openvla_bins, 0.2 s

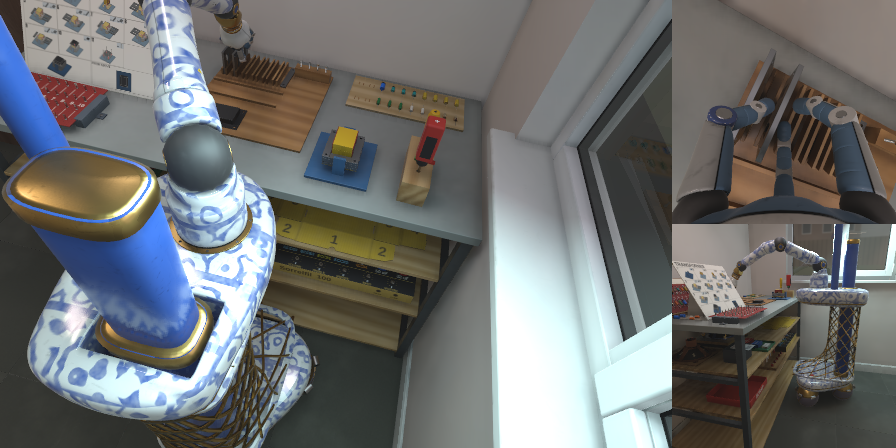R -303 -559 1294, -5 4 100, 95 32 3, 26, tips 0 -21 147, 18 10 146, -18 11 147. Base. Camera 1628, 10 -62 -78

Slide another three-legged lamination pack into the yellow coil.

128 128 128 128 128 128 42 128 130 128 127 127 128 129 127 128 128 128 128
